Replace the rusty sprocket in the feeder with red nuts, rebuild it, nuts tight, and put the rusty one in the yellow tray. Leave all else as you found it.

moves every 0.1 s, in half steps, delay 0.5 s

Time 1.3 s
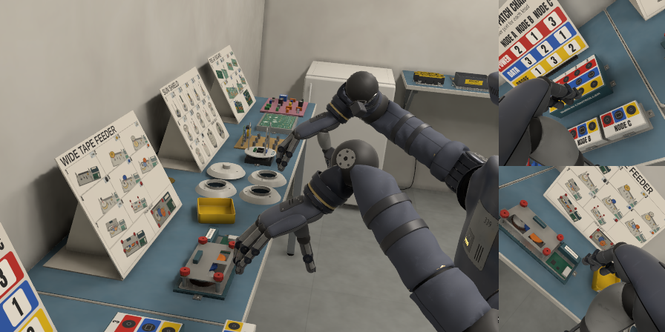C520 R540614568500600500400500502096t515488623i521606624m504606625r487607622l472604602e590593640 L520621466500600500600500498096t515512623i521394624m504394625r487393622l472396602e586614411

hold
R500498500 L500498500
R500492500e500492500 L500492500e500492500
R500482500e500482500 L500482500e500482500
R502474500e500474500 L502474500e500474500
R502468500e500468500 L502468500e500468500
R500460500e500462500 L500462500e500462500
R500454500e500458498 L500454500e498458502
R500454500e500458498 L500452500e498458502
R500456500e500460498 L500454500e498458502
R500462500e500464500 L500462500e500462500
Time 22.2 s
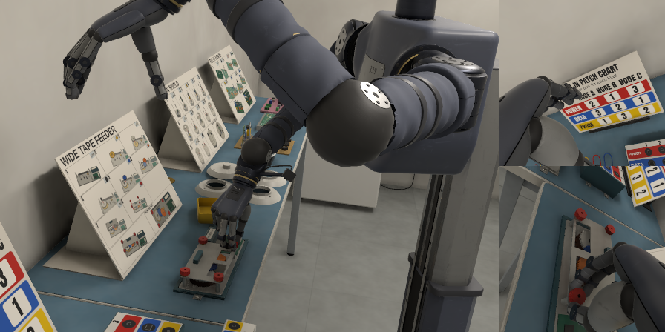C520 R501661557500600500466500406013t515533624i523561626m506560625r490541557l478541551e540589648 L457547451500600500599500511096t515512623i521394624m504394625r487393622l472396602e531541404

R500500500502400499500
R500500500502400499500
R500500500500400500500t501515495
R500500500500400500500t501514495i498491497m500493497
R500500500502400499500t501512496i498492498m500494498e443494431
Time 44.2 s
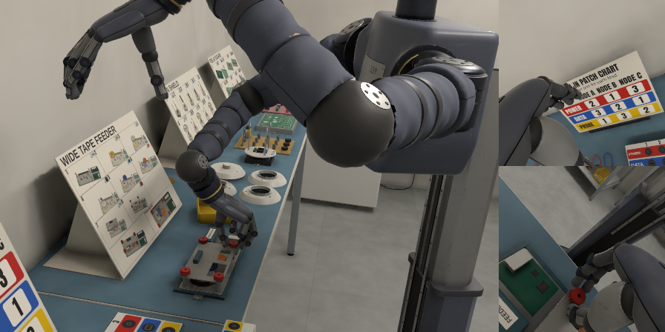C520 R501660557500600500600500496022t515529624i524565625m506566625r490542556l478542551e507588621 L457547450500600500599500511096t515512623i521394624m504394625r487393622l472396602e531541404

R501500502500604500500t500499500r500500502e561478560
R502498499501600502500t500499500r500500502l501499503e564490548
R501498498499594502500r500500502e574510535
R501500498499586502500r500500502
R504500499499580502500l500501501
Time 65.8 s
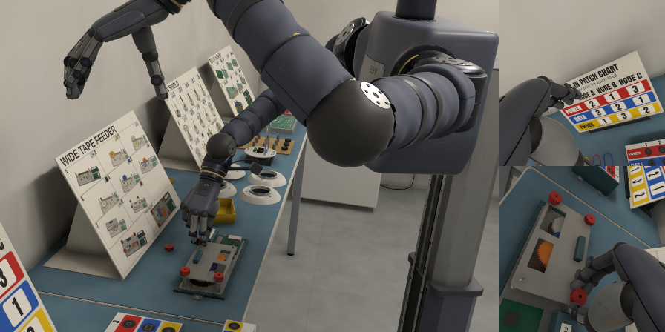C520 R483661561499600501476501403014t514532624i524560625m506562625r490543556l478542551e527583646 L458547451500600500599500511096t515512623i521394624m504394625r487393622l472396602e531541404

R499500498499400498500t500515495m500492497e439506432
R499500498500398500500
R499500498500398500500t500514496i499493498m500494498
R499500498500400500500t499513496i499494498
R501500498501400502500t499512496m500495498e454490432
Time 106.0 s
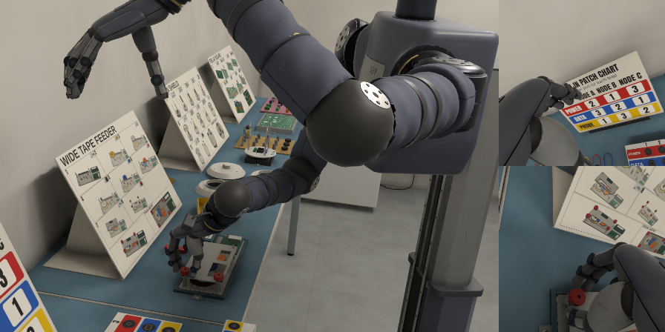C520 R477660524500600500422500563025t515527624i524567625m506567625r490540566l479539559e538623576 L458547451500600500599500511096t515512623i521394624m504394625r487393622l472396602e531541404

R500500500500416500500t500511496i499496498m500495497l501500497e481488595
R500500500498402501500t500512496i499495498m500494497r500500497
R501498502498394501500t500514496i499494498m499493497r500500497l501501497e463460612
R501498502500390500500t500515495i499494498m499492497r500500497
R500500500499390498500t500517494i499492497m499491496l500500498
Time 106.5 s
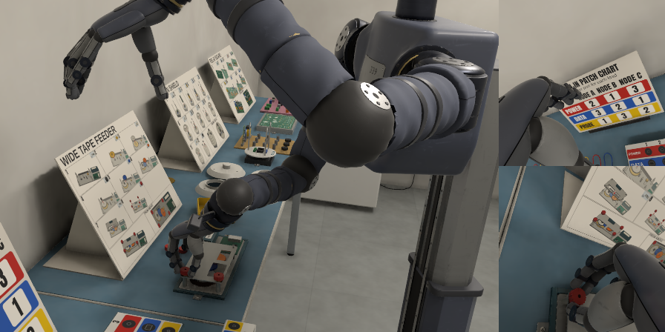C520 R477660524501600500410500545016t516531624i524562625m506562626r490540566l479539559e537623585 L458547450500600500599500511096t515512623i521394624m504394625r487393622l472396602e531541404

R500500500498390499500r500500497l500500498
R500498500498396499500t500517494i499491498m500490496l500500498
R498498501498408499500i499492498r500501497l500501498
R498498501498418499500t500515495i499493498m500491497l500501498
R498498501499420498500t501518494i498493498e438442488
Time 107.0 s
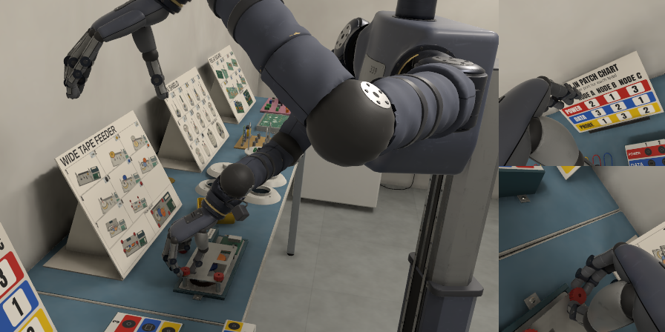C520 R477661524500600502412501452013t516533623i524562625m506562625r490540561l479540555e526611612 L458547451500600500599500511096t515512623i521394624m504394625r487393622l472396602e531541404

R498500501500420500500r500501499l500501499
R498500501500416500500i498492497m500490496l500501499
R499498498499408498500t500517494r499501499
R499500498499398498500
R499500498500392500500
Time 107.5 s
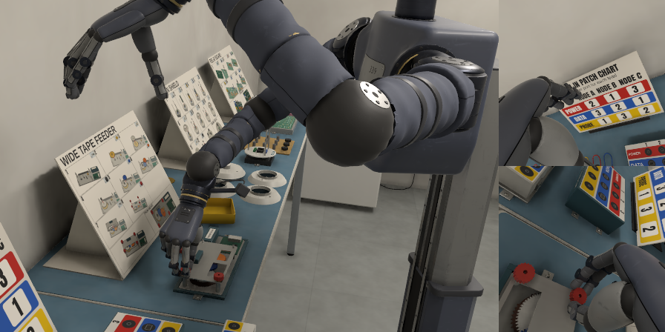C520 R477661524500600501483501401013t515533623i524561625m505561625r490541557l478541552e508593618 L458547451500600500599500511096t515512623i521394624m504394625r487393622l472396602e531541404

R499498498500390500500e462480394
R501498498502390499500
R501500498502390499500t499517494r500501500
R501498498502390499500
R501498498502388499500e496476405
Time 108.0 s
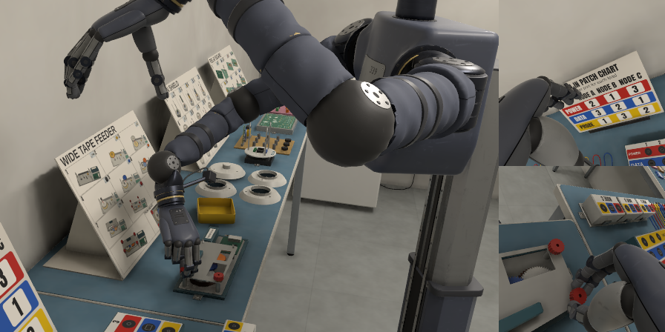C520 R476661524499600500564500423013t516533624i523561625m505561625r490542556l478542551e498589600 L458547451500600500599500511096t515512623i521394624m504394625r487393622l472396602e531541404

R503500497502388501500
R501498498502396501500
R502498499502436499500
Rt498517493m500491496
R502500499501496502500t497514495i499493498m501492497
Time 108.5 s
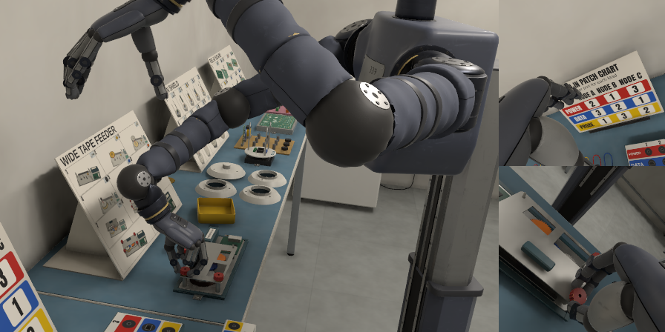C520 R476660524500600499599500516013t516533624i523561625m505561625r490543556l478542551e493583573 L457547450500600500599500511096t515512623i521394624m504394625r487393622l472396602e531541404

Rt497511497i500495499m501494498r500501499
R502498499
Rt499509497i500497499m500495498
R502500499500502500500t500504499i499499499m500498499r500499500
R502500499500506500500t501500500i499501500m499500500
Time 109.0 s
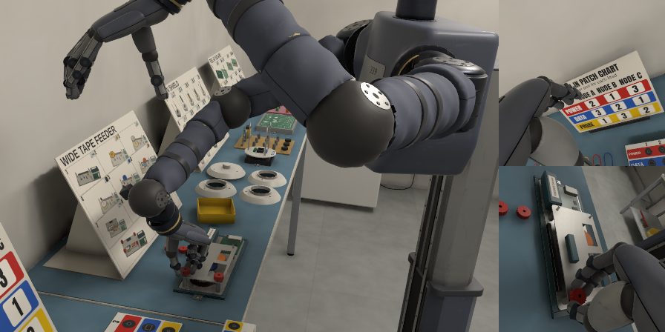C520 R476660524500600500572500569013t515533623i523561625m505561625r490543556l478542551e494581566 L457547450500600500599500511096t515512623i521394624m504394625r487393622l472396602e531541404

R502500499500522500500t500498500i499502500m500502500
R500500500500540500500t500497500i500503500m500503500
R500500500500564500500i500503500
R501500502500584500500m500502500
R501500502500596500500t500499500m500503500r500500501l500500501
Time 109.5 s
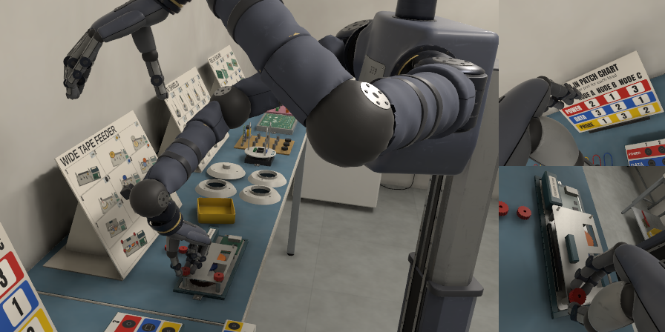C520 R476660524500600500573500568016t515532624i524562625m507562626r490542556l478542551e494581566 L457547450500600500599500511096t515512623i521394624m504394625r487393622l472396602e531541404

R499500502498602501500t500498500i500501500r500498503l500498504e504518586
R499500504498606501500r500499506l500499503
R501500504500606500500i500501500r500499504l501498505
R502500501500606500500l501500503
R502500499498606501500r500500502l500500503e535516602
